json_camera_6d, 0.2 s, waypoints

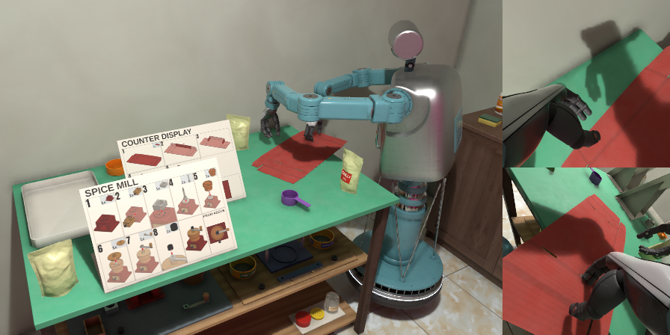R 307 -155 2137, 15 75 65, -67 56 -49, 50, tips 15 13 125, 21 79 125, 4 78 125. L 102 -152 2015, 30 94 19, 67 -6 -74, 33, tips 15 -23 124, 21 -71 125, 4 -71 125. Base. Camera 936, 2 -87 -49
{"right": {"position": [0.307, -0.155, 2.137], "rotation": [0.729, 0.356, -0.585, -0.667, 0.561, -0.490], "gripper": 0.050, "thumb": [0.015, 0.013, 0.125], "index": [0.021, 0.079, 0.125], "middle": [0.004, 0.078, 0.125]}, "left": {"position": [0.102, -0.152, 2.015], "rotation": [0.685, -0.346, 0.641, 0.665, -0.061, -0.744], "gripper": 0.033, "thumb": [0.015, -0.023, 0.124], "index": [0.021, -0.071, 0.125], "middle": [0.004, -0.071, 0.125]}, "base": [0.000, 0.000, 0.000]}

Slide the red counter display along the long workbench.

{"right": {"position": [0.331, -0.164, 2.160], "rotation": [0.729, 0.353, -0.587, -0.664, 0.572, -0.481], "gripper": 0.050, "thumb": [0.015, 0.014, 0.125], "index": [0.021, 0.076, 0.125], "middle": [0.004, 0.082, 0.126]}, "left": {"position": [0.113, -0.159, 2.042], "rotation": [0.685, -0.349, 0.639, 0.652, -0.097, -0.752], "gripper": 0.033, "thumb": [0.015, -0.023, 0.125], "index": [0.021, -0.071, 0.125], "middle": [0.004, -0.070, 0.125]}, "base": [0.000, 0.000, 0.000]}
